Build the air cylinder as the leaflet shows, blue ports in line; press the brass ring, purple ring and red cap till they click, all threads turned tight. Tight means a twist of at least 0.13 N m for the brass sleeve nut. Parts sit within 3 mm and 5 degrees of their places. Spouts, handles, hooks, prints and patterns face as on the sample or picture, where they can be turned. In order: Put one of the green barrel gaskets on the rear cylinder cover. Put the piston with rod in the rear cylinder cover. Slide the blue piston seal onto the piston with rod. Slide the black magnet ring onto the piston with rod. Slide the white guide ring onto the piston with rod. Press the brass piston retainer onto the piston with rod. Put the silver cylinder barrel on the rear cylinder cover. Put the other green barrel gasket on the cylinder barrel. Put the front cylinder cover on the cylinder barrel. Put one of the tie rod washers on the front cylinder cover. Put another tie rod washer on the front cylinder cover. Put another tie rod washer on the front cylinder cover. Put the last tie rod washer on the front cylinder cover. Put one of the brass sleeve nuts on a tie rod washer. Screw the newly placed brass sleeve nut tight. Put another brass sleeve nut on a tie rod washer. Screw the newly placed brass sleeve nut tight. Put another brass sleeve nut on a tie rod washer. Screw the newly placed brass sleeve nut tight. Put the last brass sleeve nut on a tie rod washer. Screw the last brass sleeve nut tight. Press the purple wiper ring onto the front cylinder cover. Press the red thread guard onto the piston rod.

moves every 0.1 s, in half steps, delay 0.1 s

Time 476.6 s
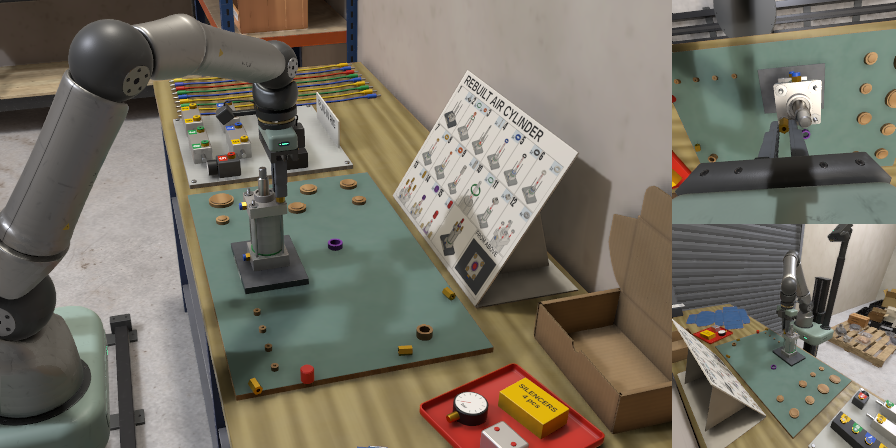C529 R473661561500600500474500597013e429577486

R500500500500544500497
R500500500500584500497
R500500500500602500497
R500500500500606500497
R500500500500606500497
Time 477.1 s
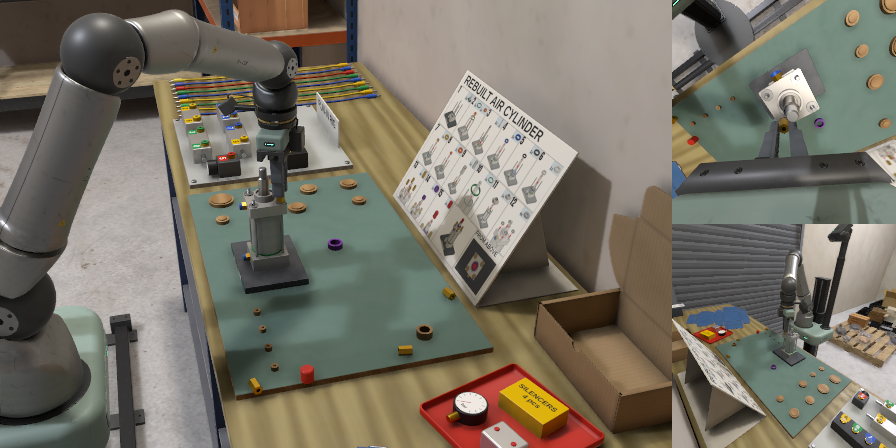C529 R473661561500600500527500596013e426575489

R500500500500604500506
R500500500500604500500
R500500500500602500506
R500500500500578500506
R500500500500550500500
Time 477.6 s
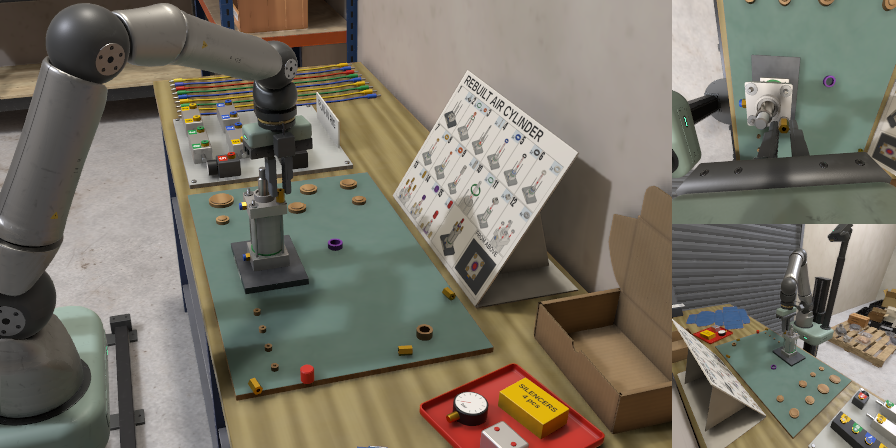C529 R473661561500600500595500531015e421573493

R500500500500538500500
R500500500500534500500
R500500500500534500500
R500500500500540500500
R500500500500564500506
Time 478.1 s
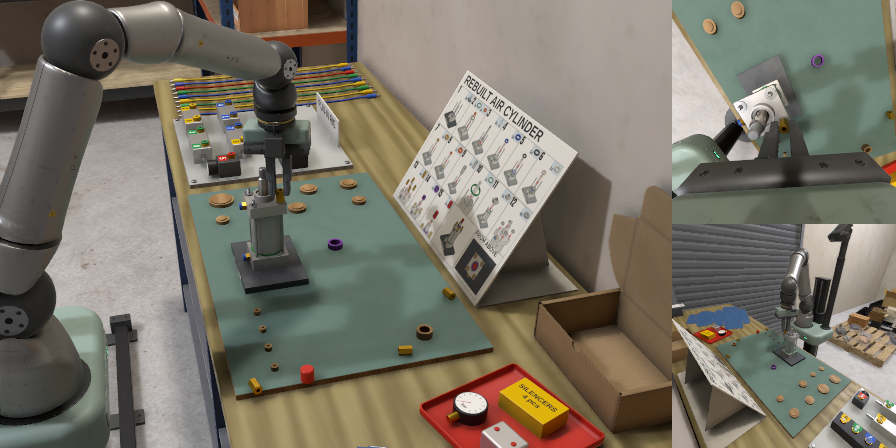C529 R473661561500600500600500491014e419573495

R500500500500590500500
R500500500500602500500
R500500500500602500506
R500500500500576500500
R500500500500548500500
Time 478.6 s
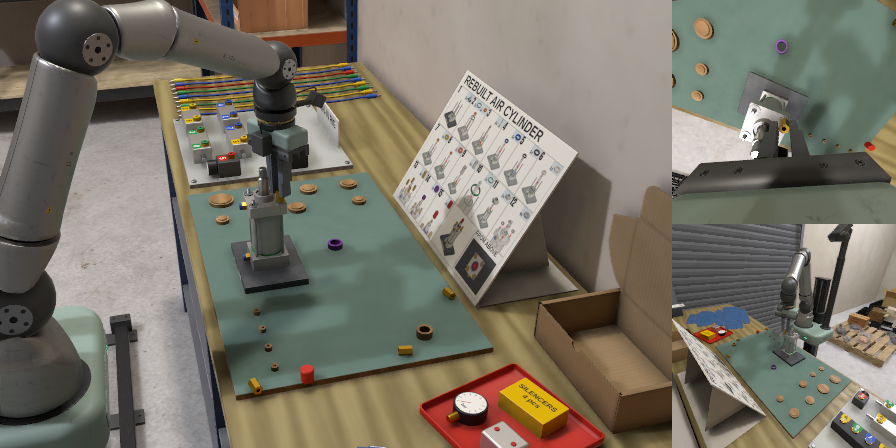C529 R473661561501600500562500422015e417572497

R500500500500538500500
R500500500500536500500
R500500500500534500506
R500500500500538500500
R500500500500564500500
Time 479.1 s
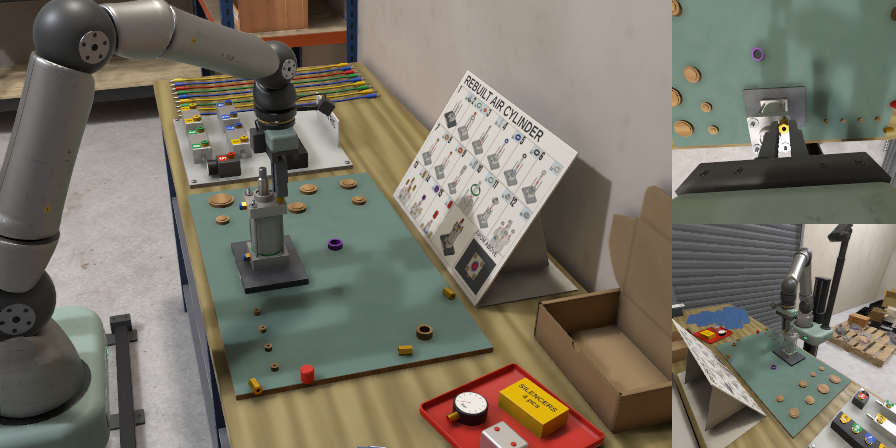C529 R473661561501600500527500404014e415572498

R498500499500588500500
R500500500500576500506
R500500500500550500500
R500500500500538500500
R500500500500536500500
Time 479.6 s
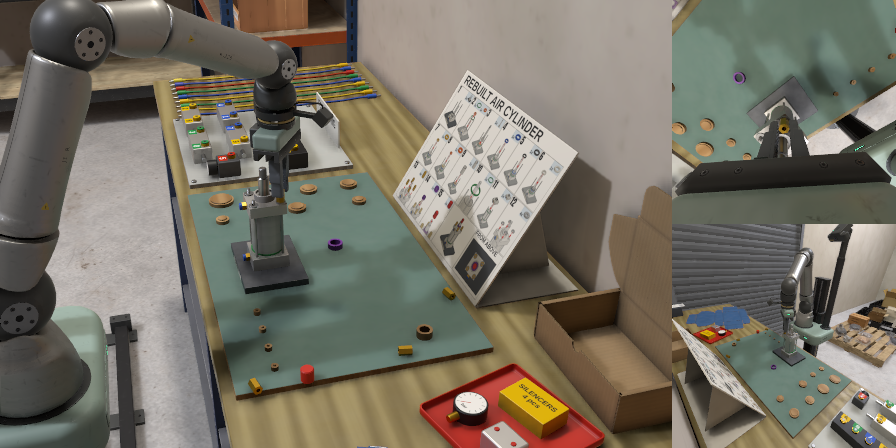C529 R473661561500600500468500405015e414572500

R500500500500534500500
R500500500500538500500
R500500500500564500500
R500500500500590500500
R500500500500602500500
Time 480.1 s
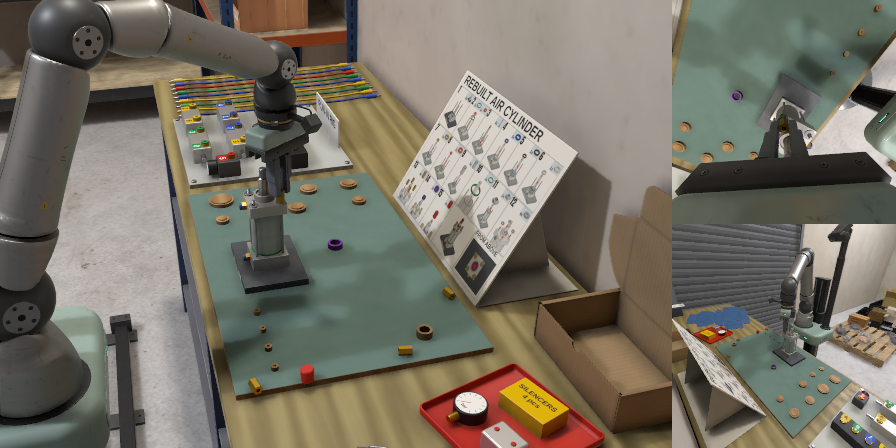C529 R473661561500600500431500428014e413572501

R500500500500602500500e496500502
R500500500500576500500
R500500500500548500500
R500500500500538500500
R500500500500536500500
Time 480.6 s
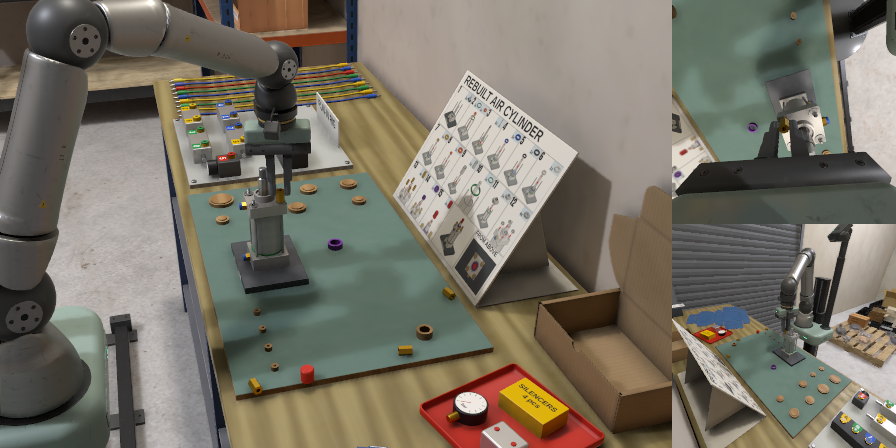C529 R473661561500600500400500497014e412572502

R500500500500534500500
R500500500500530500506
R500500500500518500500
R500500500500508500500
hold
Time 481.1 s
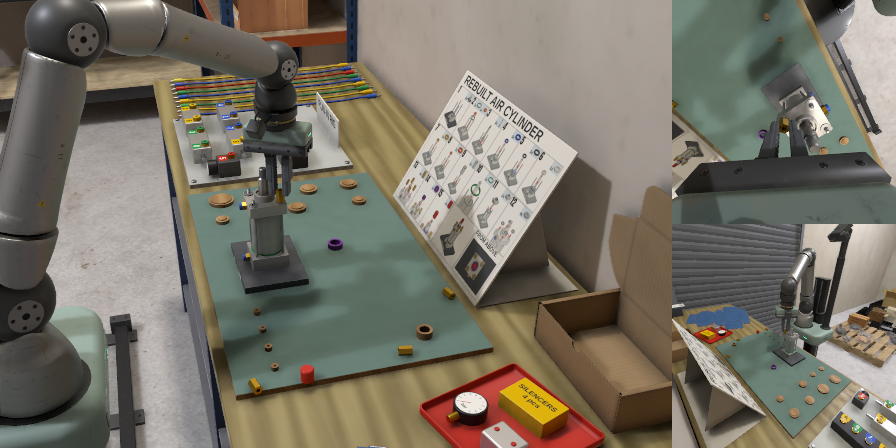C529 R473661561500600500403500524013e411572503

hold
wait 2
R498500499500502500510
R498500499500500500507
hold
hold
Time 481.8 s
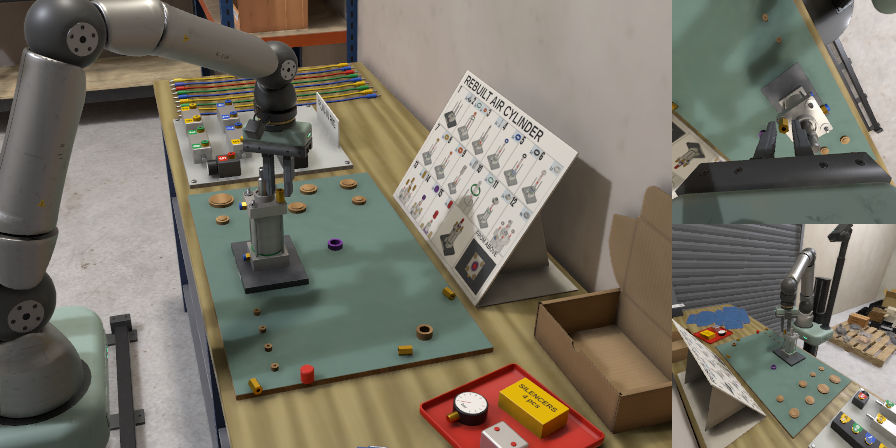C529 R473661561500600500403500525020e411572503

R500500500500478500500
R500498500500434500500
R502500501500404500500
R502500501500396500500
R500500500500396500500
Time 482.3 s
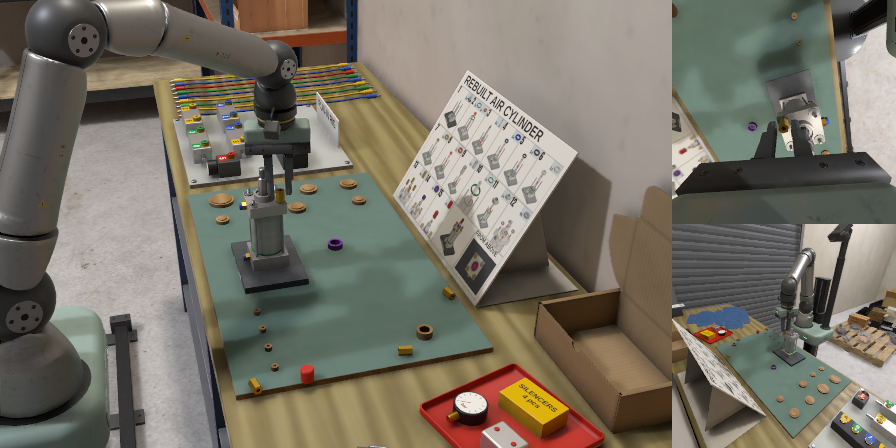C529 R473661561500600500402500482020e412572502

R500500500500396500500
R500500500500396500500
R500500500500396500500
R500500500500394500500
R500500500500394500500
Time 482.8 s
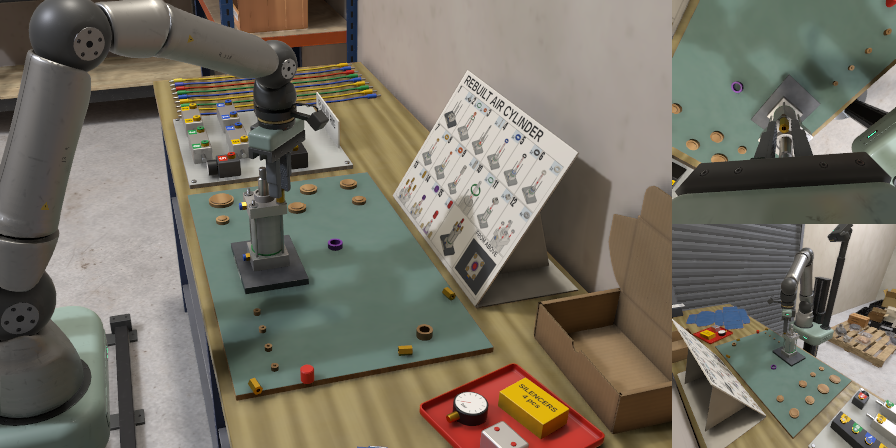C529 R473661561500600500462500408020e414572500

R500500500500396500500
R500500500500396500500
R500502500500396500500e515502487
R500500500500396500500
R500500500500394500500
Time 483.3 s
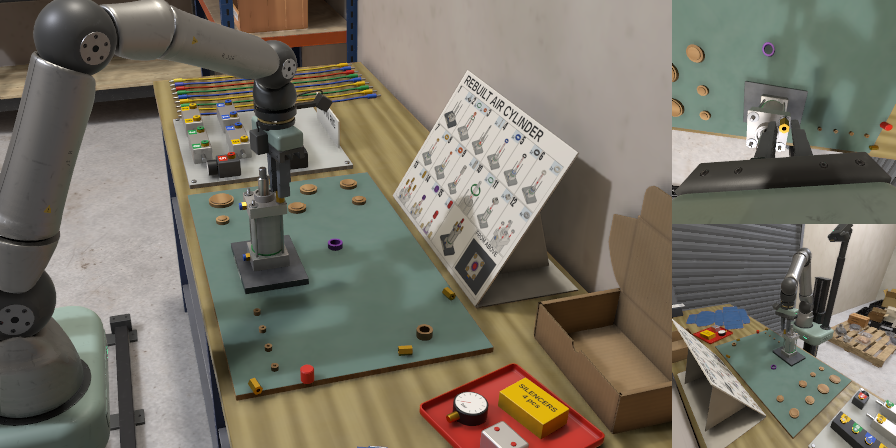C529 R473661561500600500558500418020e417573497

R499500502500394500500
R500500500500396500500
R500500500500396500500
R500500500500396500500
R500500500500396500500
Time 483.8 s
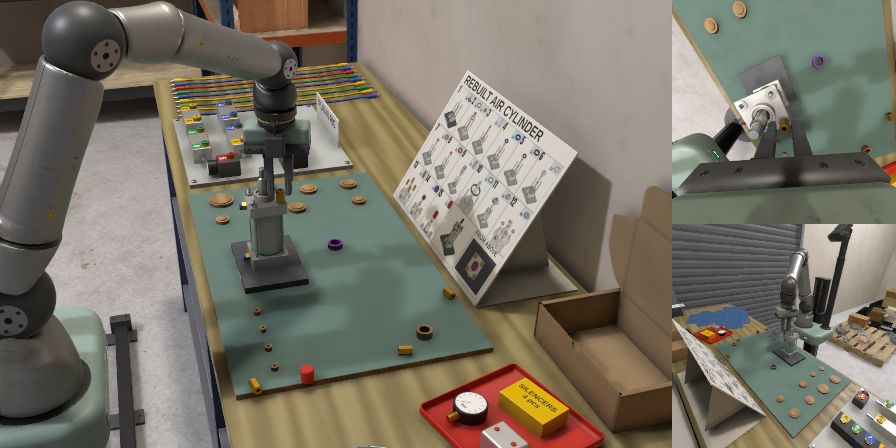C529 R473661561500600501600500505020e420573494

R500500500500396500500
R500500500500394500500
R500500500500394500500
R500500500500394500500e523508480
R500500500500396500500
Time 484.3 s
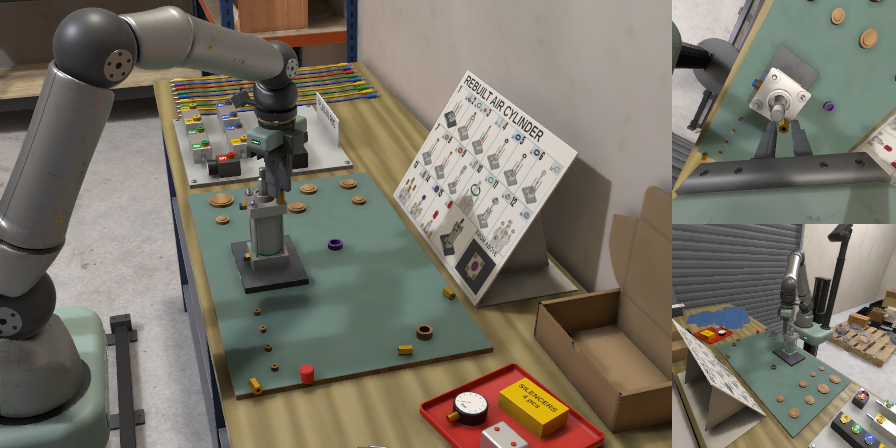C529 R473661561500600500549500587020e424575491

R501500498500396500500
R500500500500420500500
R500500500500462500500
R500500500
hold
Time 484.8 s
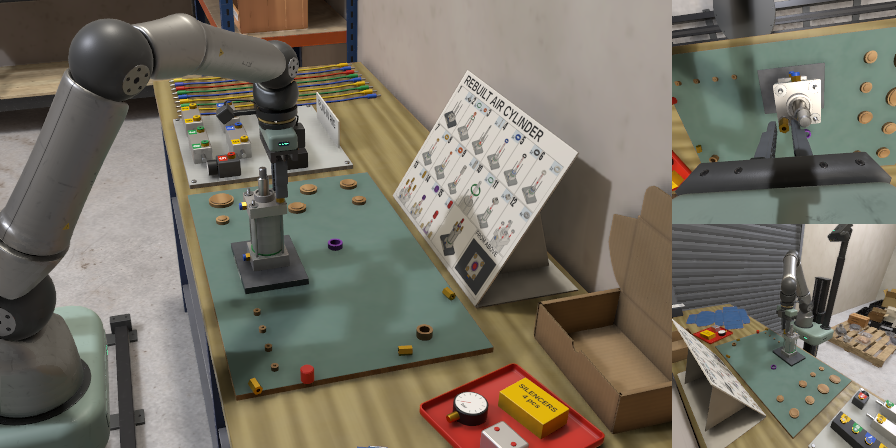C529 R473661561500600500474500597020e429577487

hold
R500500500500500500496
hold
R500500500500500500496
hold
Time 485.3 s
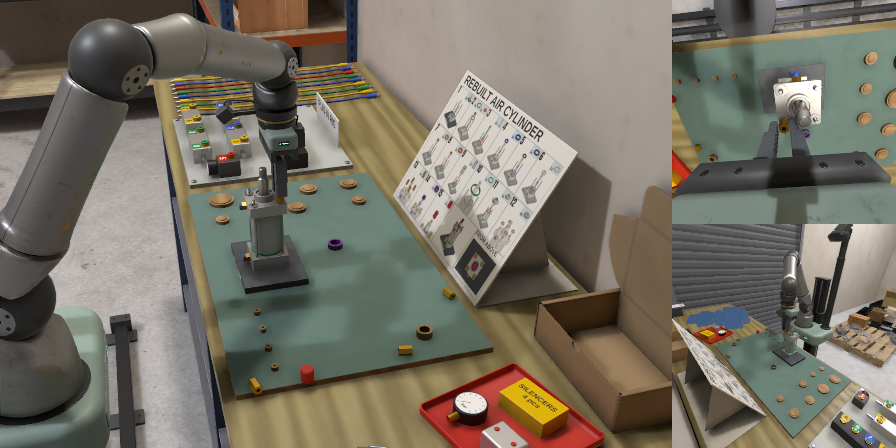C529 R473661561500600500474500596014e429577487

R500500500500500500497
hold
R500500500500526500497
R500500500500568500497
R500500500500596500500
R500500500500606500500
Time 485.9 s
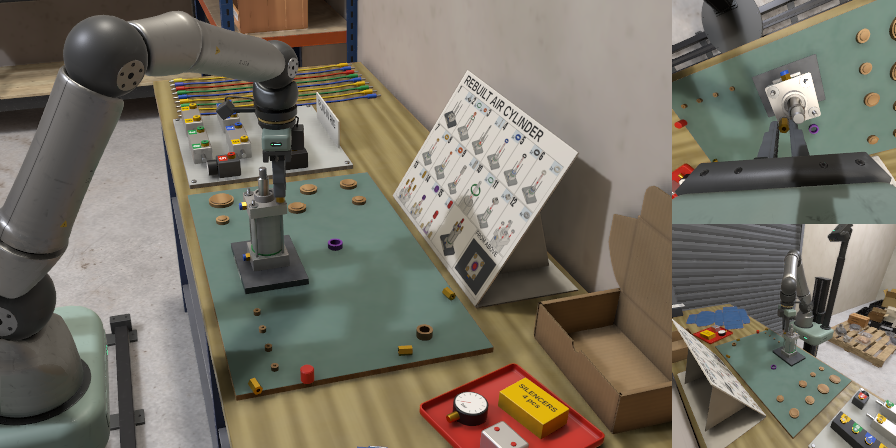C529 R473661561500600500507500600015e428576488

R500500500500590500500
R500500500500560500500
R500500500500540500500
R500500500500534500500
R500500500500534500497
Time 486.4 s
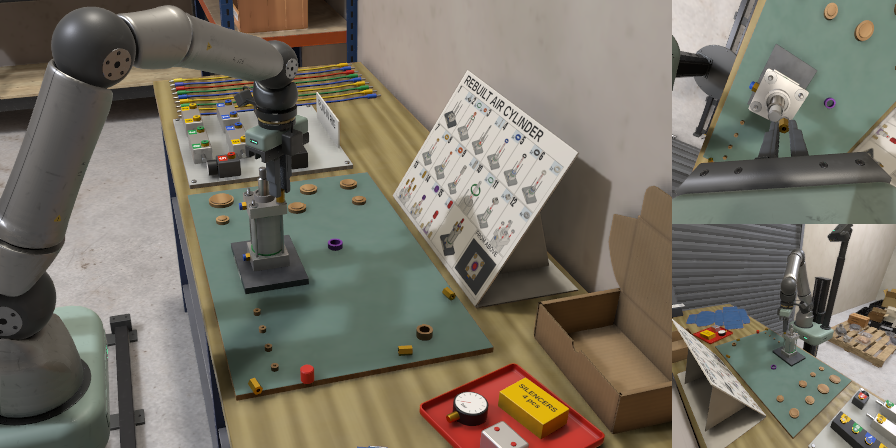C529 R473661561500600501566500575013e423574491

R500500500500536500506
R500500500500552500500
R500500500500580500500
R500500500500584500506
R500500500500562500500
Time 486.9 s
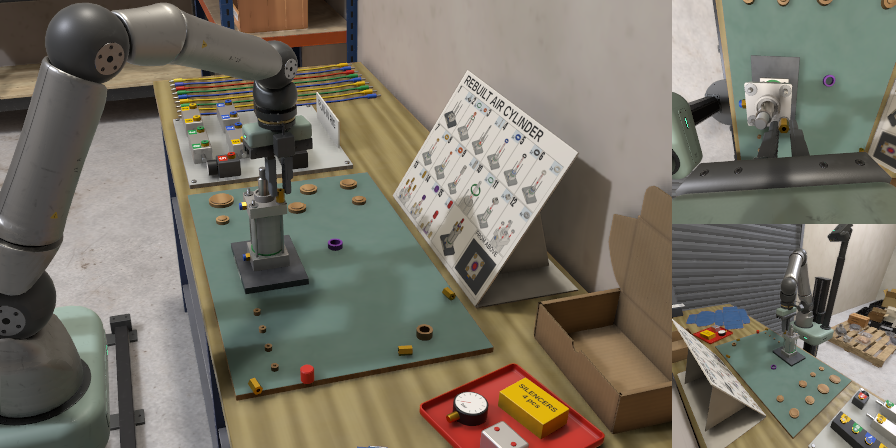C529 R473661561500600501595500531015e421573493

R500500500500542500500
R500500500500536500500
R500500500500534500500
R498500499500534500500
R500500500500550500500
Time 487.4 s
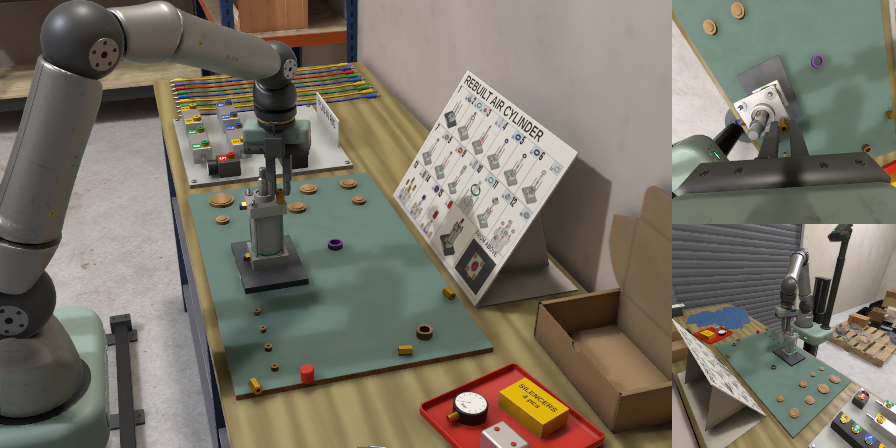C529 R473661561500600501600500491014e419573494

R500500500499578502506
R500500500499598502500
R500500500500496500506
hold
hold
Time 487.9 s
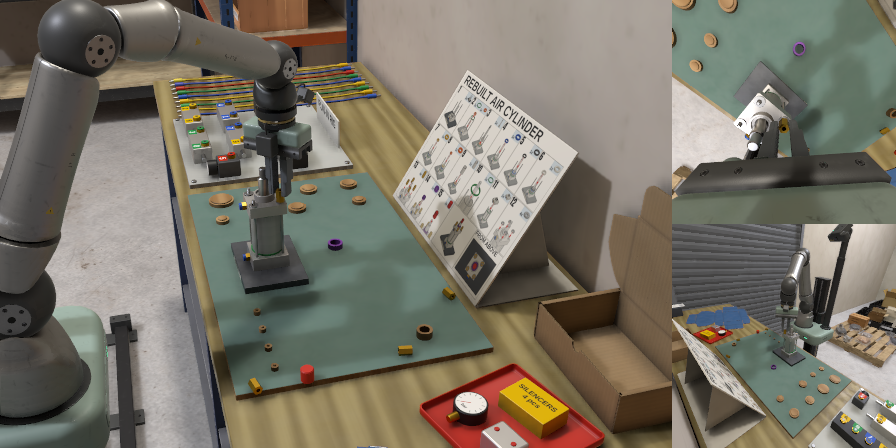C529 R473661561500600500592500461014e418573496

hold
hold
R500500500500534500500
R500500500500568500500
R500500500500580500500
R500500500500580500500
